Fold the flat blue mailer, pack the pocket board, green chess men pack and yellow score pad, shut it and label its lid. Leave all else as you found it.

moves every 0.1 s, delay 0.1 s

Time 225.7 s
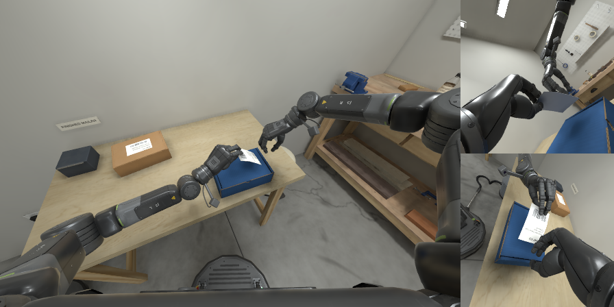C548 R541618361500600500400500499013t515533624i524561626m507561626r490540566l479539560e601540303 L507613350562539568460590485000t515457623i523446625m506447624r490457556l478458551e401610274 E499548

R499499499
hold
hold
L499500500
L498500500
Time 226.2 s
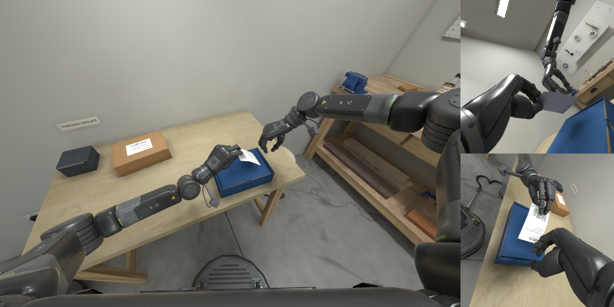C548 R541618361500600500400500499013t515533624i524561626m507561626r490540566l479539560e601540304 L507613350562539568460591485000t515457623i523446625m506447624r490457556l478458551e402610274 E499548

hold
hold
hold
L499506503
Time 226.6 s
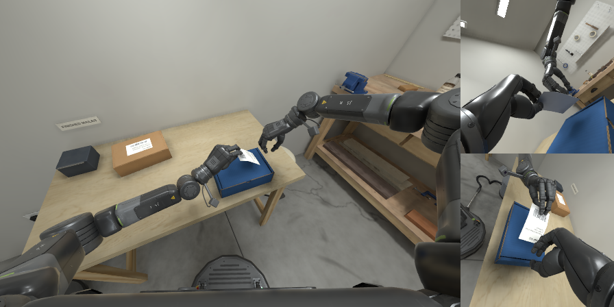C548 R541618361500600500400500499013t515533624i524561626m507561626r490540566l479539560e602540304 L507613351562539568460591485000t515457623i523446625m506447624r490457556l478458551e401609274 E499548

L498513506
L498517505
R497500499 L497517501t500491497m499507497
R484505495 L494516497
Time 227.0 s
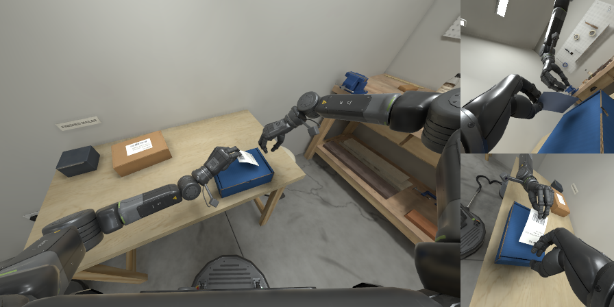C548 R541618361500600500400500499013t515533624i524561626m507561626r490540566l479539560e601540303 L507618353562538568460591485000t515457623i523446625m506447624r490457556l478458551e402608276 E499548

R470511490 L490517496
R462515488 L489517495
R461517489 L490518496t501490496m500506497
R470519491 L492517497
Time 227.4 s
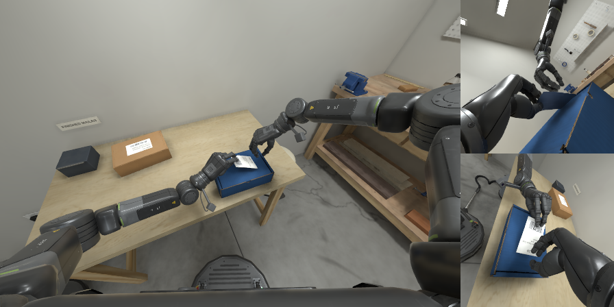C548 R530623358500600500400500499013t515533624i524561626m507561626r490540566l479539560e598541306 L503625351562538568460591485000t515458624i523446625m505448625r490457556l478458551e401607276 E499548

R480522493 L495516497
R490521495 L497509498
R495519497 L500503498
R498514498
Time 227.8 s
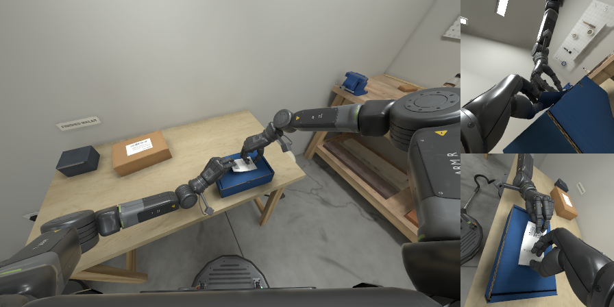C548 R523631356500600500400500499013t515533624i524561626m507561626r490540566l479539560e593545309 L501631351562538568460591485000t515458623i523446625m506448625r490457556l478458551e401607276 E499548

R499512499
R500507499
R501506499500500499500m500501500
Ri500502500
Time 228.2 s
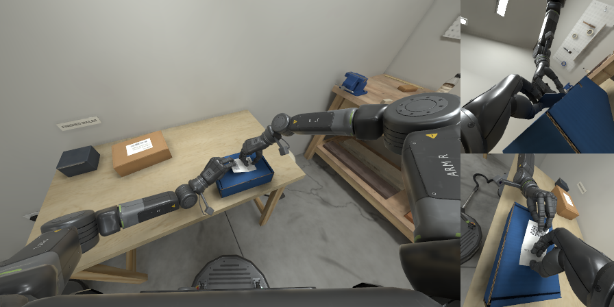C548 R522634356499600500400499499012t515532624i523559625m506559625r490540566l479539560e592547311 L502631351562538568460591485000t515458624i523447624m506447625r490457556l478458551e401607277 E499548

Rm500502500
Rt500501501i501503501m500502501
Ri500502501 Lt500495498i500502499m500503498
R501507499t500504499i500499500m500498500r500500499l500500499 Lt501500500i500501500m500501500
Rt500509498i499496499m500496499r500500497l500500497 L499498499t500501500i500499500m500499500
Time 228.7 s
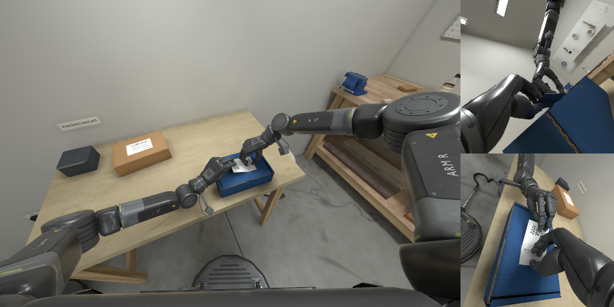C548 R522634356500600500400500499012t516533624i524560625m506561625r490540566l479539560e591547311 L501631351562538568460591485000t515458624i523447624m506447625r490457556l478458551e401607277 E499548

Rt500506498i500497499m500497499 L498497499t500501500i500498500m500498500
Rt500503499i500499500m499500500r500500497l500500497 L495496498t500502500i500497500m500497500
Rt500499500m500502500r500500497 L491496497t500502499i500496500m500497500
Rt500497501i500501501m500502501r500501498l500501498 L487497495t499505499i500495500m500494500r500500503l500501501
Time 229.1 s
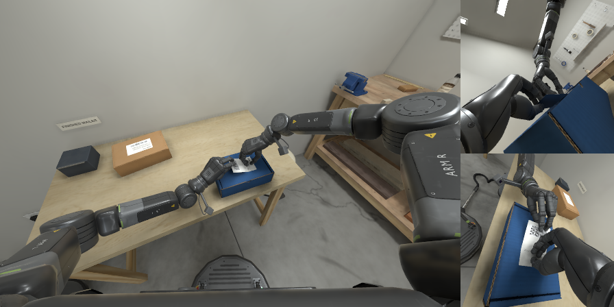C548 R521634356500600500400500499004t516539623i524558624m506557624r490540563l479539557e591547311 L501630351562539568460590485002t516462625i523445624m506445625r490457556l478458551e400607276 E499548

Rr500501500l500501500 L482497493t496505499i500496501r500501504l501502505
Rt500497501m500501501 L474496491t494504499i500497501r500503504l500501504
Ri499500500r500500502l500500502 L466494488r500502505l500501503
R504508498t499497500i499498499m500501500r500499505l501498503 L462492487t493500499r500500504l500500502
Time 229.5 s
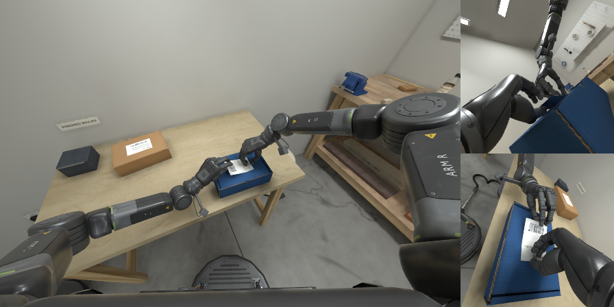C548 R521634356499600500400499499010t516536624i524563626m506560625r490541562l478540556e591547311 L496630349562538568460591485015t519470625i523440625m506440625r490459560l478460555e395605274 E499548

Ri499496499m500501500r500499503 L460492486t493498499r500500504
Rt500498500i499494499r500500502l500500502 L467493488t493497499l500500502
Lr500500502
Ri499496499 L498498498l500500502
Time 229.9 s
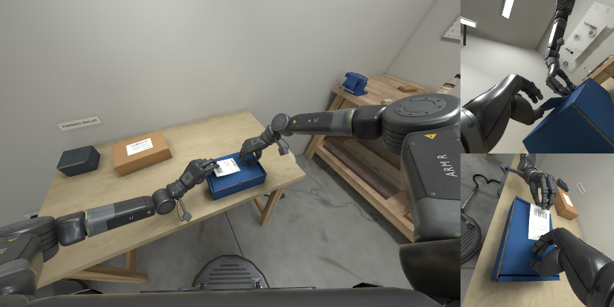C548 R522634356499600500400499499014t515533624i524563626m506560625r490540565l479539559e592548311 L482627344562538569460591485015t512469624i523439625m506439625r490460565l478460557e386598268 E499548

Ri500496499 Lt501499500
Lt502499501m501499501l501501501
Ri500497499 Lt503499501
Rt500504499i499496499m500498499r500500499
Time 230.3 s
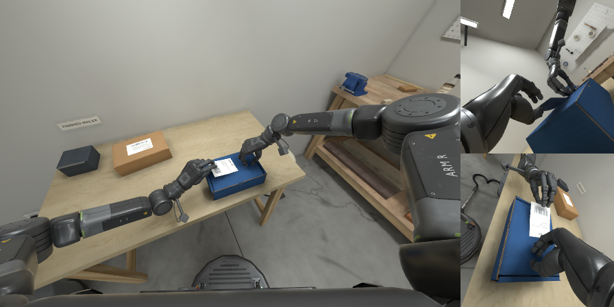C548 R521634356499600500400499499014t515533624i524562626m506561625r490540566l479539559e592548311 L481627343562538568460591485013t512468624i523439625m506439625r490460566l478461559e385597268 E499548

Rt501508498i499495499m500496499r500500497l501500497 L502500500t502500500
Rt501509497i499494498m500496498 L503500501
Rt499497501i500498500m500502501r500500502l500500501 Lt502501500
Rt499493502r500500502l500500502
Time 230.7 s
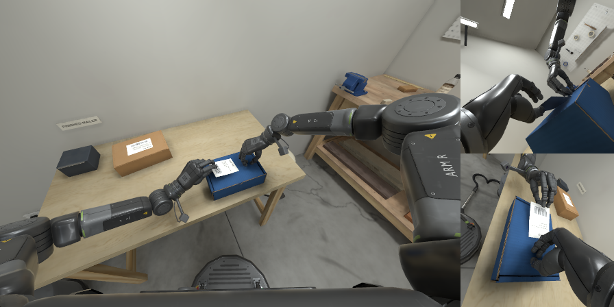C548 R521634356499600500400499499005t516539622i524562625m506557624r490540563l479539557e592548311 L482627344562538568461591485013t514467624i523439625m507438626r490460566l479461559e385597268 E499548

hold
Rr500500501l500500501
Ri500498500
R504505498i500497500m500501501 L503500500t499495500i500504500m500506499
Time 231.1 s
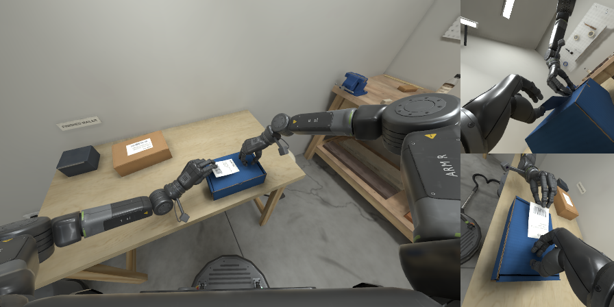C548 R521634356499600500400499499013t515533624i524562626m506560625r491540566l479539559e592548311 L482627344562538568460591485014t516468624i523439625m507438626r490460566l479461559e385597268 E499548

R503501498t500499501m500502501 L506501502m500506500
R503494498 L507502503t499495500i500505500m500506500
R504486498i499497499 Lt500495500i500505500m500505500
R507478500i499500500 Lt500495500i500505500m500506500
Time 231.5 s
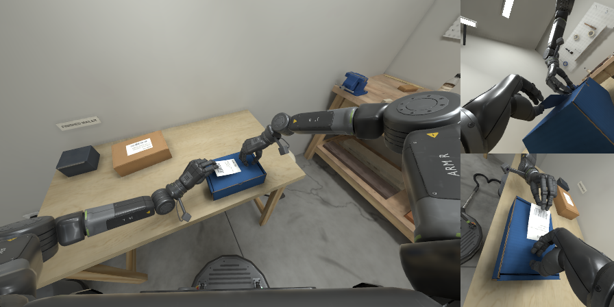C548 R522633356500600500400500499013t515532625i524560626m506562626r491540566l479539560e592547310 L483628344562539568460591485003t515463624i523444625m507445626r490460566l479461559e386598268 E499548

R514474503500499500500i500501500m500499500 Lt500495500i500505500
R519472505500498500500m500499499 L502492499t500497499i500501499m499501499
R521472506 L507481501t501491496i499503498m499503497r500500498l500499499
R517478505500499500500i500501500 L513473503500501500500t502486494i499505497m499506496r500500497l501500497
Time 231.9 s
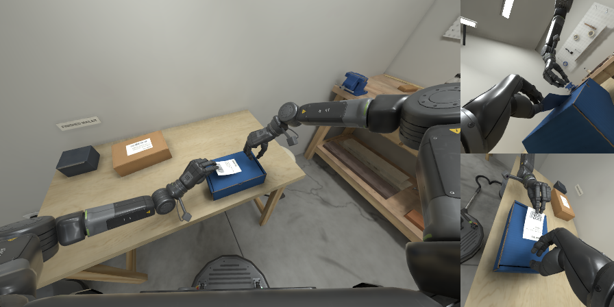C548 R527623357500600500400500497013t515532625i524560625m506561625r491540566l479539560e595542308 L484626344562538568460591485000t515461625i524447625m506447626r490460566l479461559e386598269 E499548

R509488502 L519474504500503500500l501500497
R503496500 L525478505500505500500i498506498m499507497r500500497l501500497e510502513
L530482506500507500500r500500497
L526487505500506500500l500500498
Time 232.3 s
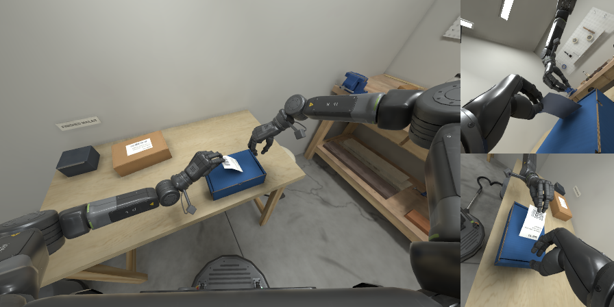C548 R531619359500600500400500497014t515532625i524561625m506561625r491540566l479539560e597540306 L492617346565539565460591487000t515459624i523447625m506448625r491460562l479461556e388597272 E499548

L515493502501504500500r500500497l500500498
Lt501488496l500500498
Lr499499497l500499498
hold
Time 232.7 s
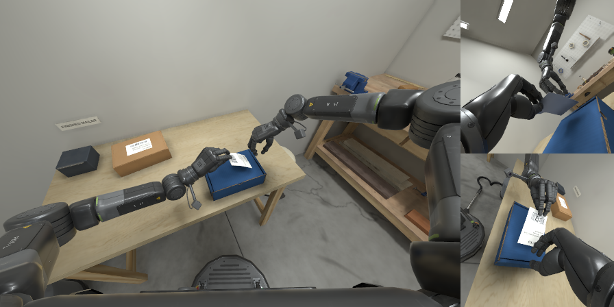C548 R530619358500600500400500497014t515532625i524561625m506561625r491540566l479539560e597540306 L497615347568538562459591489000t515459624i523448625m505448625r491460559l479461553e391597276 E499548

hold
R500499499 Lr500499499l500499499
L499499499
R499499498
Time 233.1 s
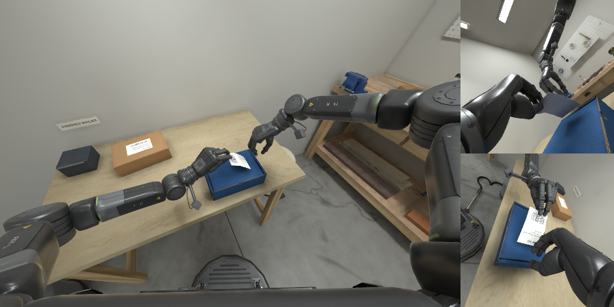C548 R530619359500600500400500497014t515532625i524561625m506561625r491540566l479539560e597540306 L497615347568538562459591489000t515459624i523447625m505448625r490459557l479459552e391597276 E499548

Lr500499499l500499499
hold
hold
Rt500505499i500497500m500498500 L497505503
Rt500507499i500495500m500496500 L495511506499500500500
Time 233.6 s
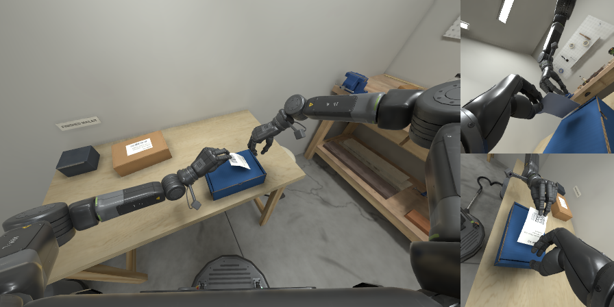C548 R530619358500600500400500497014t515532625i524561625m506561625r491540566l479539560e597539306 L497615347568538562459591489000t515459624i523447625m505448625r490458556l478458551e391597276 E499548

Ri500495500 L496515505
R497500499t500504500i500494500m500496500 L497514501
R484505494t500503500i500494500m500496500 L495515497
R469510490t500503500m500496500 L492515495
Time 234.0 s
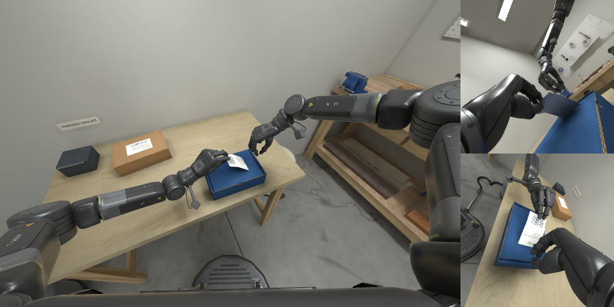C548 R530619358500600500400500497002t515539624i524555626m506556625r491540566l479539560e597540306 L495620349568539562459591489000t515459624i523447625m505448625r490458556l478458551e392597277 E499548

R462515487t500503500m500496500 L491516495
R464518488t500503499i499497499m500499499 L491517496
R473522490t501508497i499494498m500497498r500500498l500500498 L493515496t500488495r500499500
R481524493t501514495i498492497m500494497r500500497l501500497 L495513497
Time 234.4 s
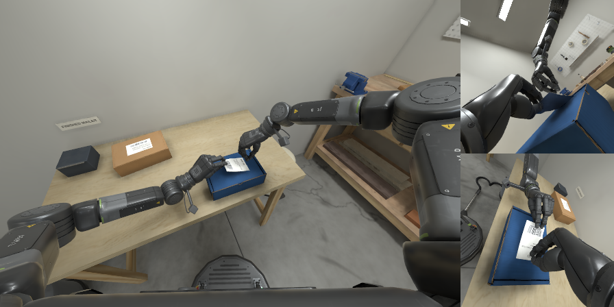C548 R517625355500600500400500497000t515541624i524551626m506552625r491540566l479539560e590541310 L492627348568539562459591488000t515459624i523447625m505448625r490458556l478458551e392598276 E499548

R492520496t501505499i499497499m500498500 L498507498
R498515498t501502499i499498499m500499500r499500497l501500497
R500512499r499500497
R500510499
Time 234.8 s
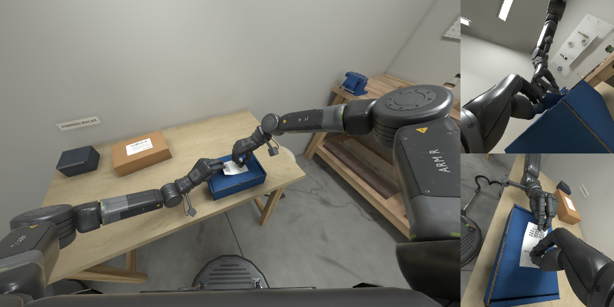C548 R512633353500600500400500497000t515543624i524551626m506552625r490540563l479539556e586545312 L491630347568539562459591488000t514459624i523448625m505448625r490457556l478458551e392599276 E499548

R501509499t501506498i499498499m500498499r500501499l500501499
Rt501512496i499495498m499496498r500501499
Rt502514495i498494497m499495497r500501498l500501498 L500500499
Ri498494498r500501497
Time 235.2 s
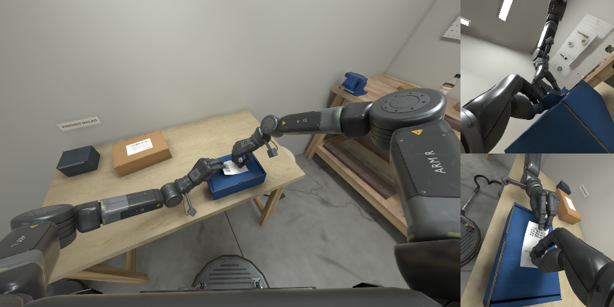C548 R512634354500600500400500497000t515542624i524549625m506551624r490541561l479540555e586547314 L491630348568539562459591489000t514459624i523448625m505448625r490457556l478458551e392599277 E499548

Rl500501498
Rm500496498r500501498l500501498
Rr500501498
hold
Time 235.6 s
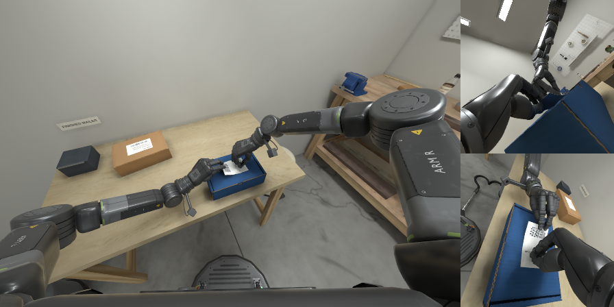C548 R512634354500600500400500497000t514543623i523548625m506550624r490542558l478541552e586547313 L491630348568539562459591489000t514459624i523448625m505448625r490457556l478458551e392599277 E499548

Rr500501499
hold
hold
L500500501
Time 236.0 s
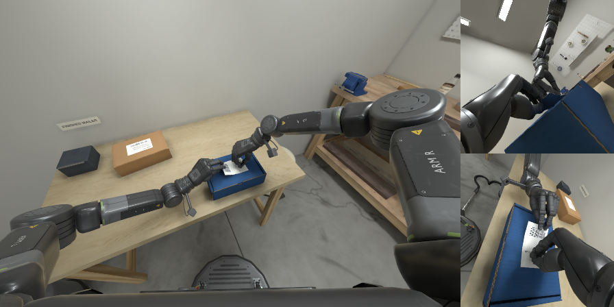C548 R512634354500600500400500497000t514543623i523548625m506550624r490543556l478542551e586547313 L491630348568539562459591489000t514459624i523448625m505448625r490457556l478458551e392599277 E499548

hold
L501499501
L501499501
hold
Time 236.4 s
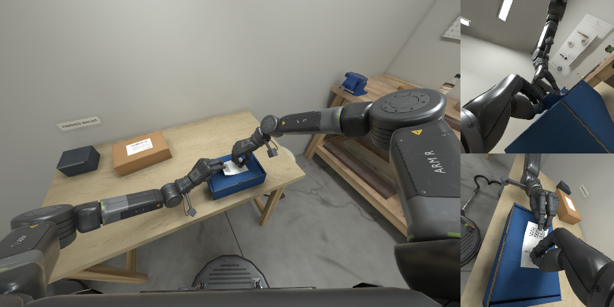C548 R512634354500600500400500497000t514543623i523548625m506550624r490543556l478542551e586547313 L491631348568539562459591489000t514459624i523448625m505448625r490457556l478458551e392599277 E499548

Lt500491497m500506497
Lt500495499i500502499m500503499
Lt500499500i500499500m499500500
Lt500501500m500499500
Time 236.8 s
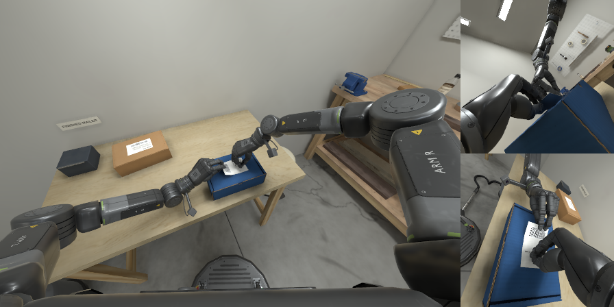C548 R512634354500600500400500497000t514543623i523548625m506550624r490543556l478542551e586547313 L491630348568539562459591489000t514459624i523448625m506448625r490457556l478458551e392599277 E499548

Li500498500m500498500
Lt500502500i500498500m500498500
Lt500503500i500497500m500497500
Lt500508500i500493500m500492500r500502503l500501503
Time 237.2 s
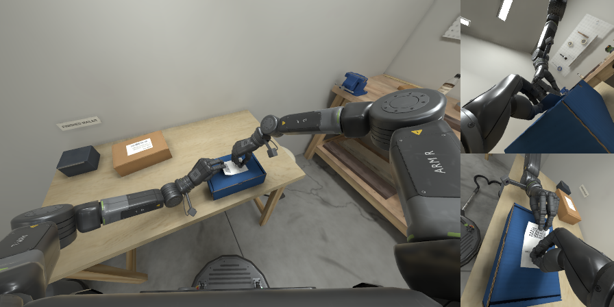C548 R512634354500600500400500497000t514543623i523548625m506550624r490543556l478542551e586547313 L491630348568539562459591489000t514461624i523446625m505446625r490457556l478458551e392599277 E499548

Lt501509500m501493500r500503504
Lt501509500i501495501r500503504l501502506
Lt501506500r500501505l500501503
Lt501504500r500500504l500500503
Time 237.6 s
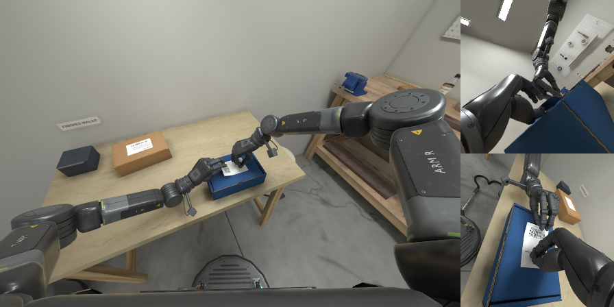C548 R512634354500600500400500497000t514543623i523548625m506550624r490543556l478542551e586547313 L491630348568539562459591489016t515470624i523439625m506439625r490460560l478460554e392599277 E499548

L500500500r500499503l500500502
Lt501502501r500500502
Lr500500502l500500501
Lt500501501l500500501
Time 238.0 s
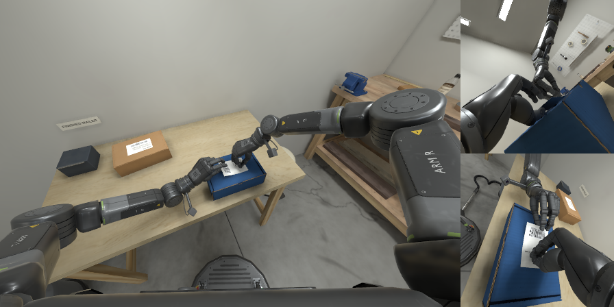C548 R512634354500600500400500497000t514543623i523548625m506550624r490543556l478542551e586547313 L491630348568539562459591489018t515471624i524438626m506438625r490460564l478460558e392599277 E499548

hold
Ll501501501
Ll501501501
Lt500501501
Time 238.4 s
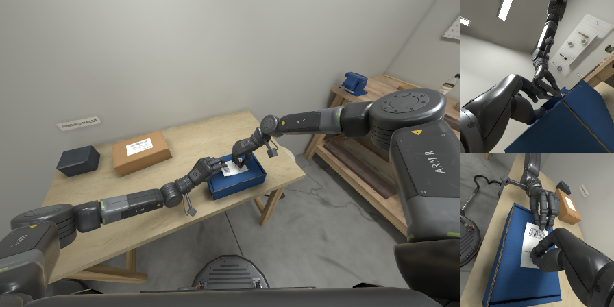C548 R512634354500600500400500497000t514543623i523548625m506550624r490543556l478542551e586547313 L491630348568539562459591489017t515470624i524438626m506438625r490460566l478460559e392599277 E499548

hold
L498499499500499500500t501500500
L495499498500498500500t500500499
L492499497500497500500
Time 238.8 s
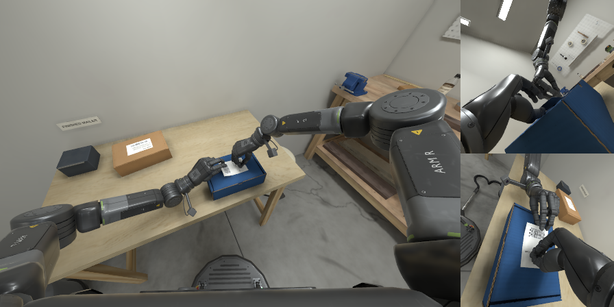C548 R512634354500600500400500497000t514543623i523548625m506550624r490543556l478542551e586547313 L490630348568539562459590488017t515470625i524438626m506438625r490460566l479461559e392599277 E499548

L489498495500496500500
L489498495t499499500
Lt498499500
hold
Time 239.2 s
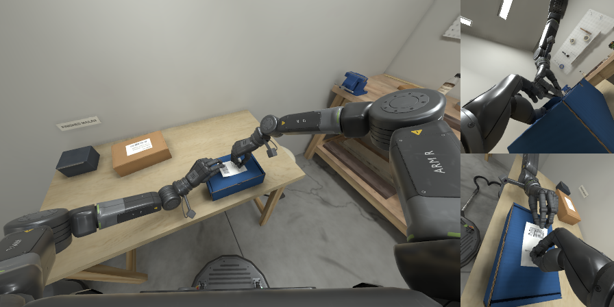C548 R511634353499600500400499497000t515544623i524550626m506551624r490543556l478542551e585547313 L488630347565539565460590487018t517471625i524438626m506438625r490460566l479461559e390599274 E499548

Lt499498500
hold
hold
hold
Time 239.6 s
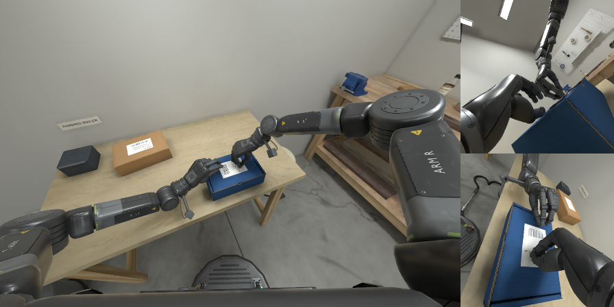C548 R512634354499600500400499497000t514544623i523549625m506551624r490543556l478542551e586547314 L487630346565539565460591487015t515469625i524438626m506438625r490460566l479461559e390599274 E499548

L503500501
hold
hold
hold
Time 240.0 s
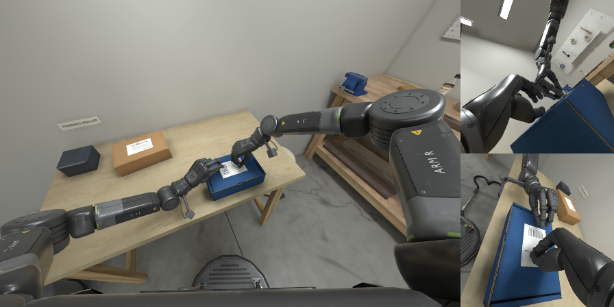C548 R511634354499600500400499497000t514544623i523549625m506551624r490543556l478542551e586547313 L488630347565539565460591487015t515468625i524438626m506438625r490460566l479461559e390599274 E499548

L498499499500499500500
L495499497500498500500
Rt501504499i500498499m500499500r499501498l500501498 L492498496500497500500
Rt501502500i500499500m500500501r499500500l501500500 L491498495500497500500
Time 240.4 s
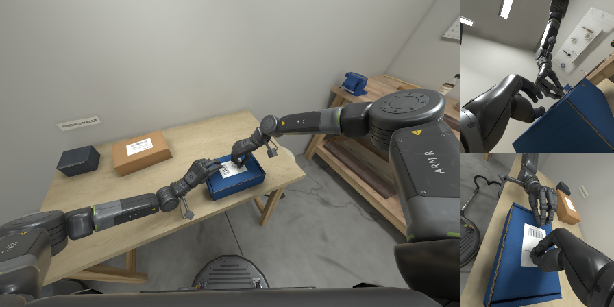C548 R511634354499600500400499497000t514544623i523549625m506551624r490543556l478542551e586547313 L486630346564539566460591486015t515468625i524438626m506438625r490460566l479461559e389599273 E499548

Rt501504499i499498499m500499500r500499503l501499502 L494498497
Rt502510497i498495498m500496498 L498499499500499500500
Rt502513495i498494497m499494497r500500501
Rr500501499l500500499
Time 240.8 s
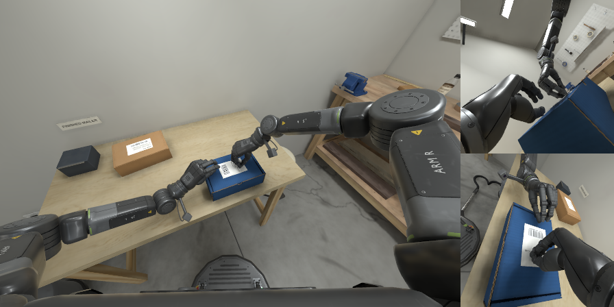C548 R512634354499600500400499497000t514544624i523550625m506551625r490542558l479541553e586547314 L484629345563539568460591485015t515468625i524438626m506438625r490460566l479461559e387598270 E499548

Rr500501498
Rl500501499
hold
L501500499
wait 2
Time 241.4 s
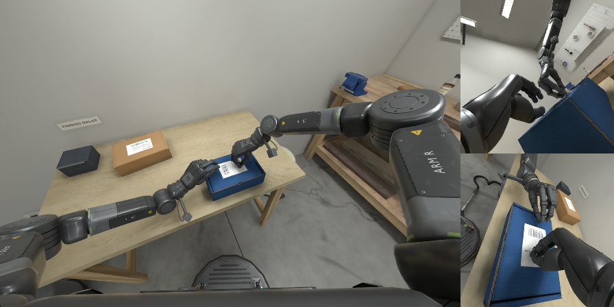C548 R511634354499600500400499497000t514545623i523550625m505551624r490543556l478542551e586547313 L484629345563539568460591485015t515468625i524438626m506438625r490460566l479461559e387598270 E499548

hold
R504502499t502511496m500495498 L487499495500499500500
R502496498t502506498i499498499m500499499r500499501l501499501 L473499489500497500500
R499490497t501496500i500505500m501505500r500498505l500499503 L463499484500496500500
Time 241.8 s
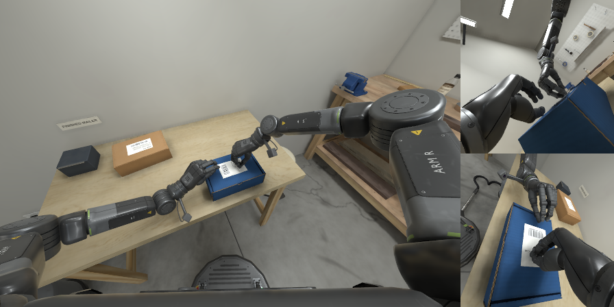C548 R512634353499600500400499497000t514545623i523550625m505551625r490543556l478542551e586547313 L482629344562538568461591485015t515468625i524438626m506438625r490460566l479461559e386598269 E499548

R493485495t501489501i501510501m501509501r500498508l501497506 L463498483500497500500
R481484489501499500500t500489501i501511501m501508501l501498506 L463498482500497500500
R469487485501498500500t500492501i500506500r500499505l500499504 L466499484500497500500
R465494484500498500500m500502500r500500502l500500502 L478500489
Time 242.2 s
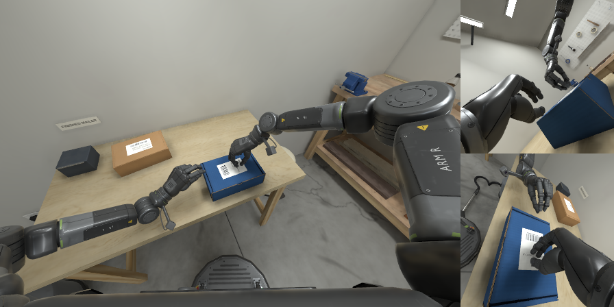C548 R509630351500600500400500497008t515536624i524559626m506559625r490541564l479539557e584543313 L467629338559539571461591483015t515468625i524438626m506438625r490460566l479461559e378591260 E499548

R470500487r500500501
R483503492l500500501
hold
R502499499
